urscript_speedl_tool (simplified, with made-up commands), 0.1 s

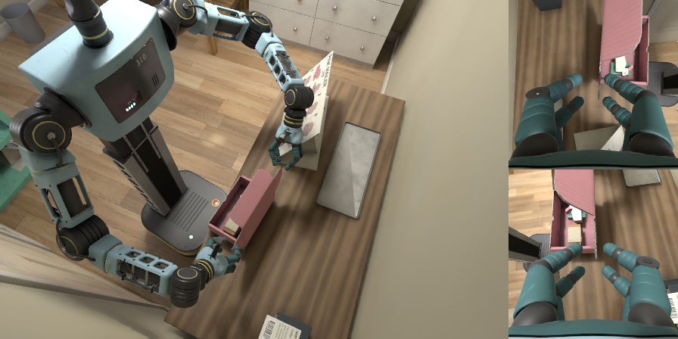R -77 883 197, 34 77 55, 85 0 -52, 26, tips 18 -21 131, 19 21 131, -19 21 131, -19 -20 131. L 101 865 480, -16 82 -55, -89 12 44, 27, tips 19 22 131, 19 -22 131, -19 -22 131, -19 22 131. Base. Camera 1113, 0 89 46, 100 0 0

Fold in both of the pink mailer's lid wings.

right: speedl(in_tool([0.001, 0.006, 0.005, 0.00, 0.00, 0.00]), a=5)
right: rq_move(190)
right: set_thumb([0.000, 0.000, 0.000])
right: set_index([0.000, 0.000, 0.000])
right: set_middle([0.000, 0.000, 0.000])
right: set_ring([0.000, 0.000, 0.000])
left: speedl(in_tool([-0.016, 0.000, 0.000, -0.08, 0.06, -0.01]), a=5)
left: rq_move(193)
left: set_thumb([0.000, 0.000, 0.000])
left: set_index([0.000, 0.000, 0.000])
left: set_middle([0.000, 0.000, 0.000])
left: set_ring([0.000, 0.000, 0.000])
set_base([0.000, 0.000, 0.00])
